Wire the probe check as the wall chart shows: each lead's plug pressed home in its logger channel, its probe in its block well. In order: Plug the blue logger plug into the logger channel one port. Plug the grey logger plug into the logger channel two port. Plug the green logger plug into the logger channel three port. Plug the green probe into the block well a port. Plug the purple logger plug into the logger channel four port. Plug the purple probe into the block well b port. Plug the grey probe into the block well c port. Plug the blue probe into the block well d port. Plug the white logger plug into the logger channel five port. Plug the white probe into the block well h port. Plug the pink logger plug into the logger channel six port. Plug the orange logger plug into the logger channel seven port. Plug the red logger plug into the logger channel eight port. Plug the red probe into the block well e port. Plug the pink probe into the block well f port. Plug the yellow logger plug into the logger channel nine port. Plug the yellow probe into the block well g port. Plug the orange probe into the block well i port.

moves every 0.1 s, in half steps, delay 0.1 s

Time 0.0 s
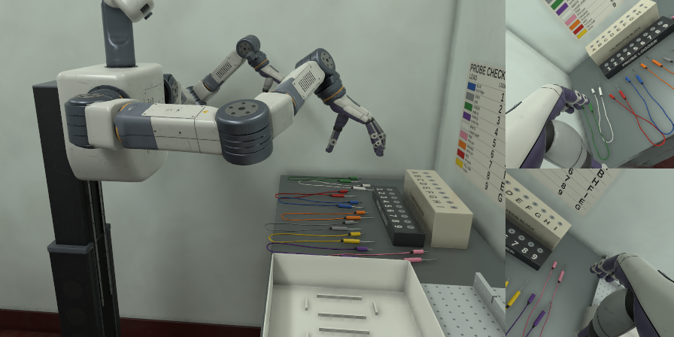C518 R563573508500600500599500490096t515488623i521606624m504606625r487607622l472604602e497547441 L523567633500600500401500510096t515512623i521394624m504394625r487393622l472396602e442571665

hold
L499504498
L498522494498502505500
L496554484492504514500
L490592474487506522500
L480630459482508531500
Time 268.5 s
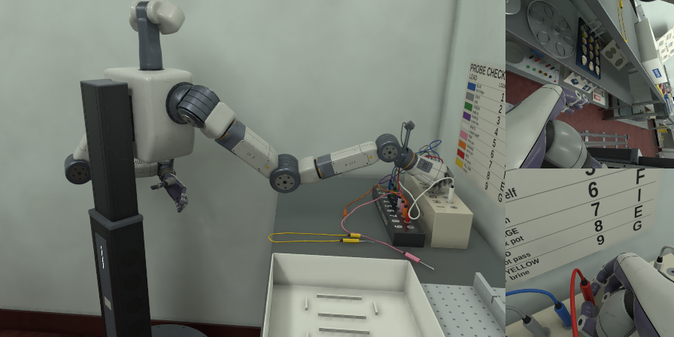C518 R648617569553570547569496428003t519534606i518557608m507545563r490543556l478542551e527612574 L426646612476503403413454520096t515512623i521394624m504394625r487393622l472396602e341628632

R501530502473502530500t500520488i504482488
R502534499480500525500i504481487
R502534499
R500524500t499520487
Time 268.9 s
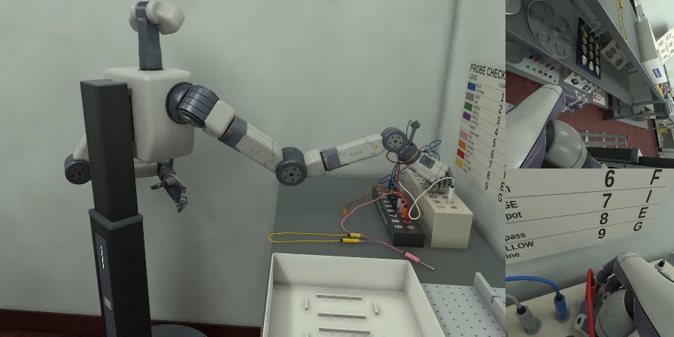C518 R648621569541585535569496428002t521534606i519557608m507545563r490543556l478542551e531607575 L426646612476503403413454520096t515512623i521394624m504394625r487393622l472396602e341628632

hold
hold
hold
hold
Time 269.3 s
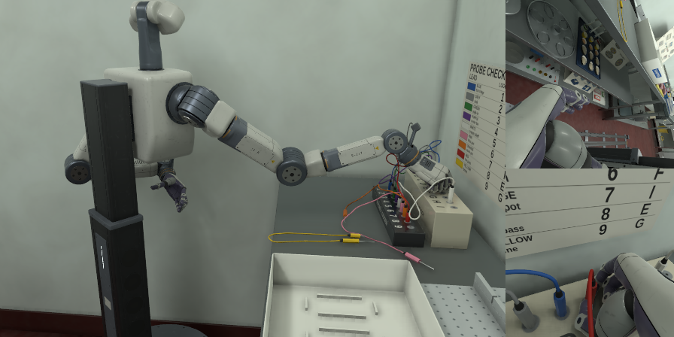C518 R648623569540585534569496428002t521535606i519557608m507545563r490543556l478542551e531606574 L426646612476504403413454520096t515512623i521394624m504394625r487393622l472396602e341628632

hold
R500502500t499516491i503485491
R500498500t500505497i501494497
Rt500499500i500501500
Rt500496501i500503500
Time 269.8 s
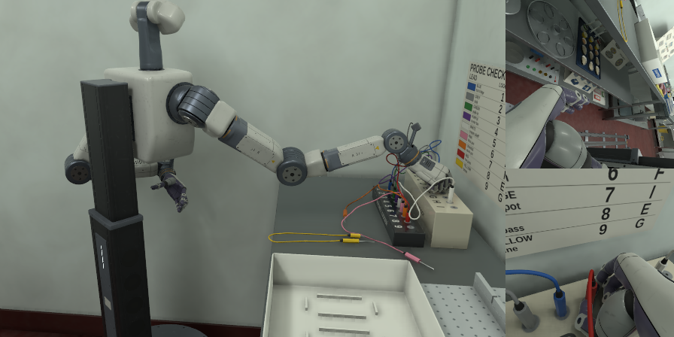C518 R648623569539585534570497428002t521534606i518557608m507545563r490543556l478542551e531606574 L426646612476504403413454520096t515512623i521394624m504394625r487393622l472396602e341628632

R500498500t500495501i499506500
Rt498493501i499508500m500499505r500498504l500499504
Rt497497500i499506500m500498507r500499503l500499503
Rt497499499i500502500m500498507r500498507l501498506
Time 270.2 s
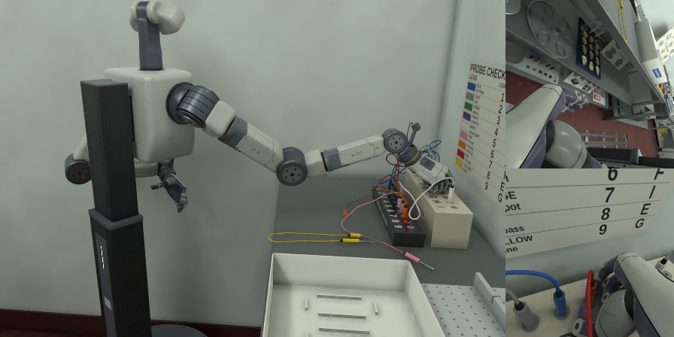C518 R648622569539585534570497428012t520528607i518565608m507544565r490541558l478541553e531606574 L426646612476504403413454520096t515512623i521394624m504394625r487393622l472396602e341628632

Rt498501499m500500506r500499504l500499503
R499494498m500500505l500500503
R496486495r500500502l500500502
R489470489498500501500r500500502l501499502
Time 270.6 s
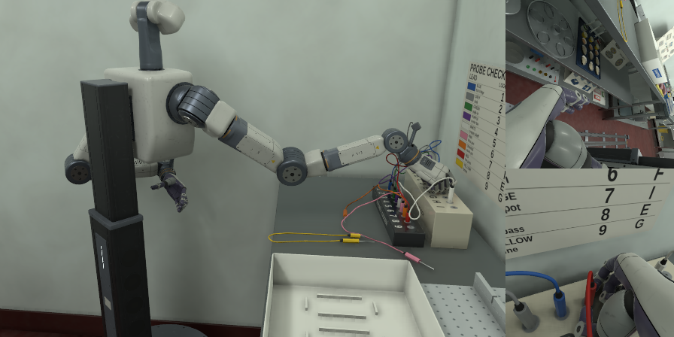C518 R648622569540585534570497428012t518528606i518565608m507543573r490540562l478540557e531606574 L426646612476504403413454520096t515512623i521394624m504394625r487393622l472396602e341628632

R479456480494496500500r500500502l501499502
R472444468488490503500r500500502
R464438452480480504500
R459440439471470507500
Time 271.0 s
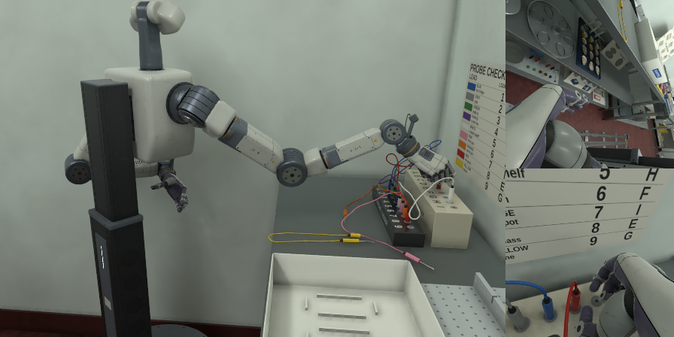C518 R644613564538587531572493431011t518528606i518565608m507543574r490540565l479539559e531607573 L426646612476503403413454520096t515512623i521394624m504394625r487393622l472396602e341628632

R455448429461462509500
R453458424454458509500
R452468422452454510500
R450478423452454510500
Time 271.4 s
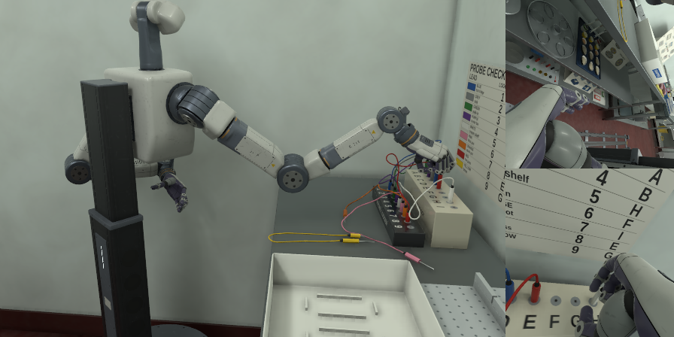C518 R635604550527595515587482454011t518528606i518565608m507543574r490540566l479539559e532608563 L426646612476504403413454520096t515512623i521394624m504394625r487393622l472396602e341628632

R450486423452454510500
R450498421451454511500
R450508421451454511500
R450524423452454510500
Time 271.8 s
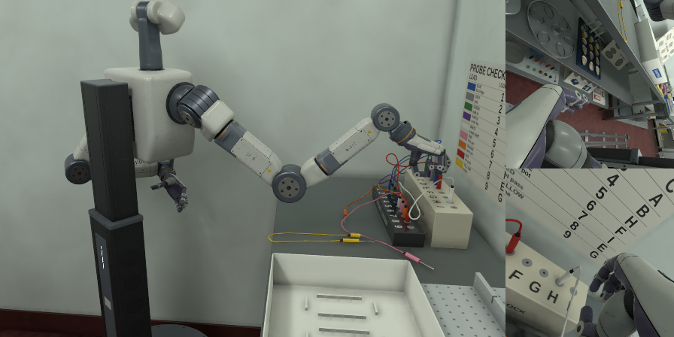C518 R625602534520597490597479489011t518528606i518565608m507543574r490540566l479539559e528610547 L426646612476504403413454520096t515512623i521394624m504394625r487393622l472396602e341628632

R451540425454454509500
R454558428456458509500
R457576433458460508500
R460596441462464508500
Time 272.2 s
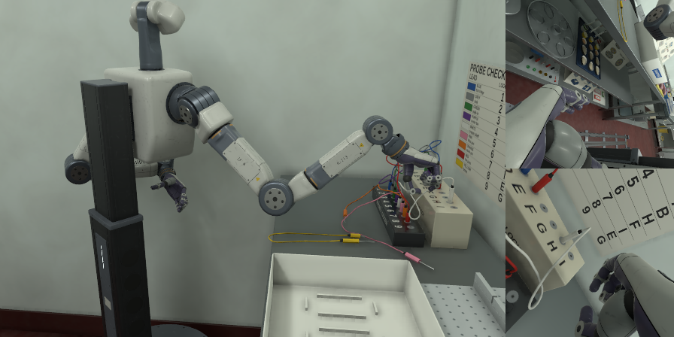C518 R616610519521592467596486524011t518528606i518565608m507543574r490540566l479539559e519615532 L426646612476504403413454520096t515512623i521394624m504394625r487393622l472396602e341628632

R464606447469468508500
R472604455474476506500
R478594466480482504500
R485574478486488503500
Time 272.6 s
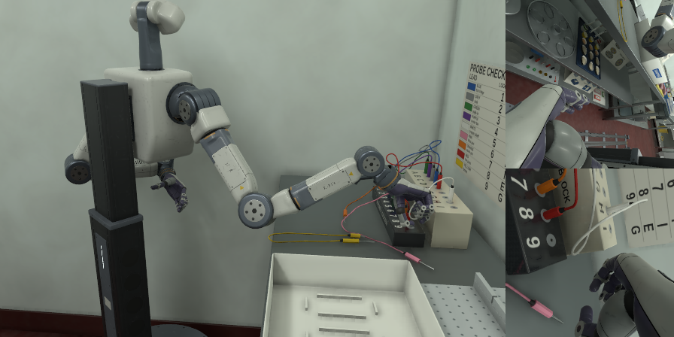C518 R610629508526585454590497544011t518528606i518565608m507543574r490540566l479539559e505622524 L426646612476504403413454520096t515512623i521394624m504394625r487393622l472396602e341628632

R492550490
R497528497498498501500
hold
hold
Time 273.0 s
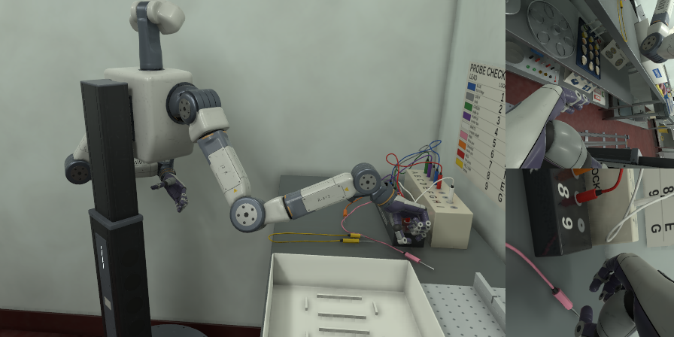C518 R609638506527583451588500548011t518528606i518565608m507543574r490540566l479539559e500624522 L426646612476504403413454520096t515512623i521394624m504394625r487393622l472396602e341628632

hold
R500512496500498500500
R503524492498496501500
R504534488498494501500
R505534490
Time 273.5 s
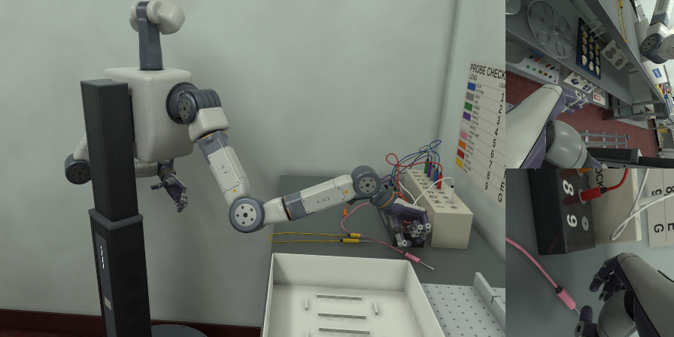C518 R609640506527583451587500548011t518528606i518565608m507543574r490540566l479539559e499624522 L426646612476503403413454520096t515512623i521394624m504394625r487393622l472396602e341628632

R502534493
R499530498
R500528500
R500522500
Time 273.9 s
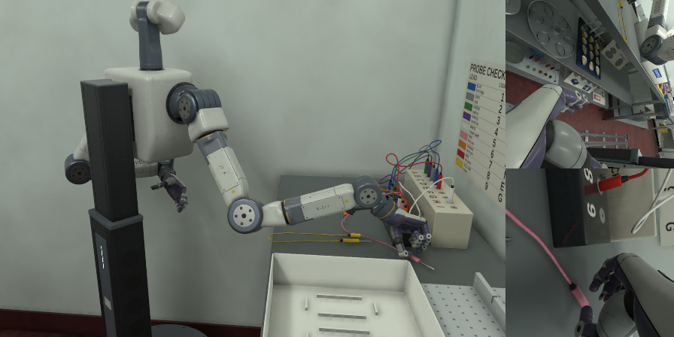C518 R609647504528583451587500550011t518528606i518565608m507543574r490540566l479539559e498625522 L426646612476504403413454520096t515512623i521394624m504394625r487393622l472396602e341628632

R500518500
R500514500
R500510500
hold
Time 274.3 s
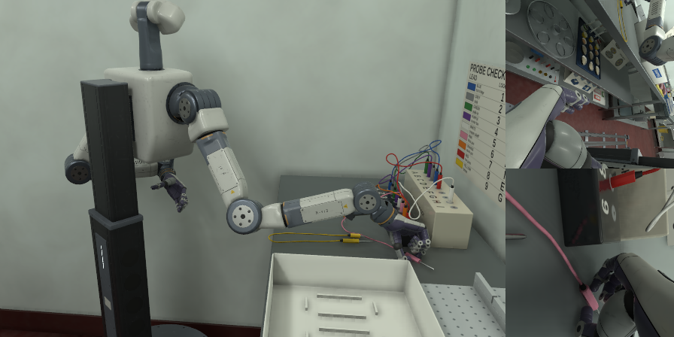C518 R609650504528583451587500550011t518528606i518565608m507543574r490540566l479539559e497626523 L426646612476504403413454520096t515512623i521394624m504394625r487393622l472396602e341628632

hold
hold
R500502500t500505500i500496500
R500500500
Ri500495500
